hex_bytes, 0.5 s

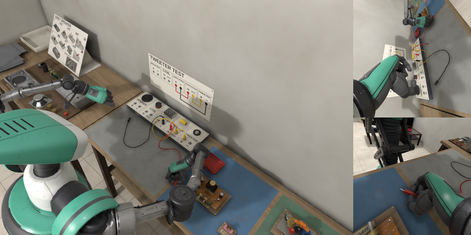R 2 1143 634, -6 94 -35, -99 0 16, 3, tips 18 32 106, 19 57 108, 7 44 74, -10 41 65, -21 39 59. L -337 919 948, 27 86 43, -91 9 40, 16, tips 17 -25 107, 17 -69 107, 6 -43 74, -10 -40 66, -21 -39 59. Base. Camera 1940, 0 73 68, 100 -1 0

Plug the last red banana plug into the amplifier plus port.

8788215E085D6A78C7FE28007EC8017F68118098018017D18017FF7CB80A80D7E0800800800800800800D4C800800800800800800800800800800800800800800800800800800
